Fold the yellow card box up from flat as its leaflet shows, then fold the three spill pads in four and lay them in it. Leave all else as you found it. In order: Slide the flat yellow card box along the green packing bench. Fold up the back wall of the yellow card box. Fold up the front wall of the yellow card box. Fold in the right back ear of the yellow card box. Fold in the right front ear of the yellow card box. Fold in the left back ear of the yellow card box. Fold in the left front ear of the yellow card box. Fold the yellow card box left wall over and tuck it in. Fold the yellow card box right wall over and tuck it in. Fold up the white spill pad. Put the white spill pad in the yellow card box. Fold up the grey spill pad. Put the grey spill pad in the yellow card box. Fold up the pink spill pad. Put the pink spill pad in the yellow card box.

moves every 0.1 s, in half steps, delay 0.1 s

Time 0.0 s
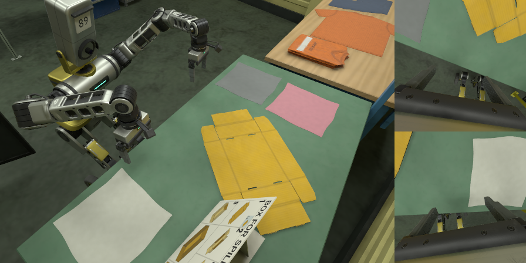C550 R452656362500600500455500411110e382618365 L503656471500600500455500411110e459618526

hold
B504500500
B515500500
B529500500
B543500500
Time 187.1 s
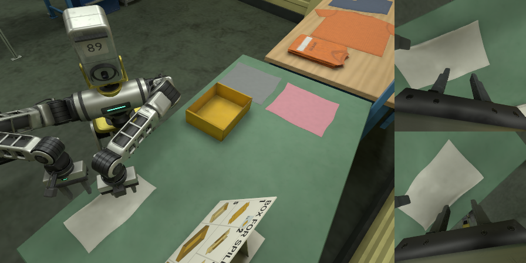C550 R404682333506599489406502465049e329629353 L441681334497599511594499535049e474623393

R523516514497470501500 L490514475503470503500
R526518516496470499500 L488518473501470503500e486532480
R530522517498470499500 L488522473501468503500e484536479
R532528518498468499500 L487528472502468501500e479538480
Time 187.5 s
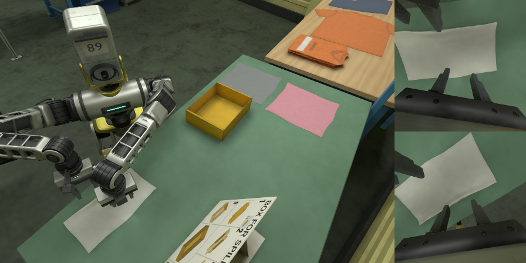C550 R409685336508599488417500445049e332630351 L439685328492599512584500555049e470630389

R530534517499468497500 L488534474502468501500e481538483
R527538514497470497500 L488540479501470503500e491538482
R518552509499476497500 L495552485501476503500
R509556505498482499500 L498556493502482501500
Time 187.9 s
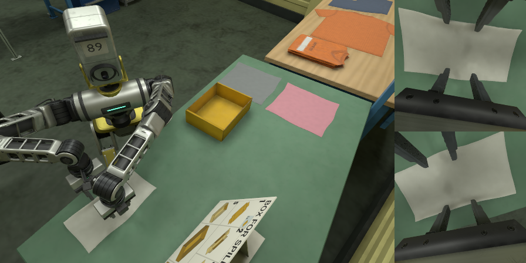C550 R415693339512599489431500427049e336632348 L436693323488599511569500572049e467638385

R501538503500490500500 L499540497500490500500
L498514499
hold
L500500500500500500500
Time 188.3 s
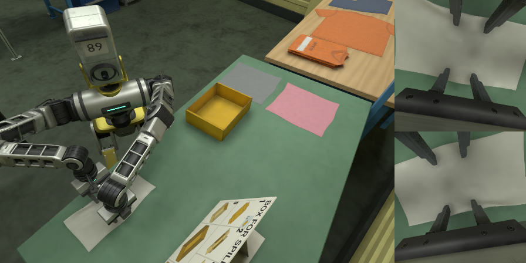C550 R416699340513599490436500423049e337636346 L436699323487599511564500577049e468641384

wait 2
R501502498 L500502500
R503504499 L500506500
L500508500
R500504500500500500493 L499510502500500500494
hold
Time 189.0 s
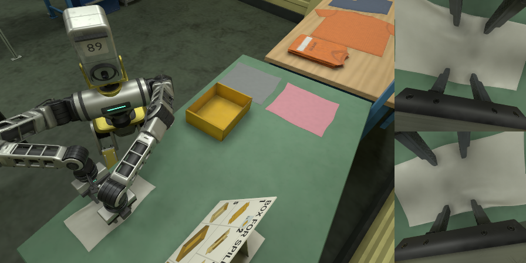C550 R416699340513599490436500423045e337636346 L436700323487599511564500577045e469641384

R500506500 L498508499502500501497
L498508499502500501490
hold
R500506500500500500500 L500508500500500500509
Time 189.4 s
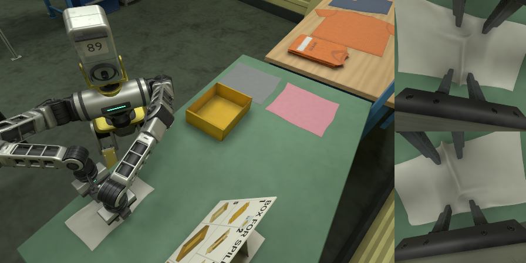C550 R416700340513599490436500423042e337636346 L436700323487599511564500577033e468642384

hold
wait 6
L499510502
hold
L500508500
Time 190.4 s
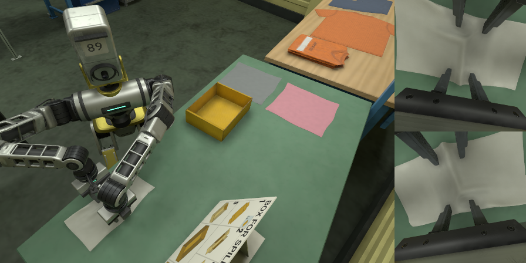C550 R416700340513599489436500423042e337636346 L436700323487599510564500577042e469641384

hold
R501506498
L499510502
hold
hold
R500506500 L500508500
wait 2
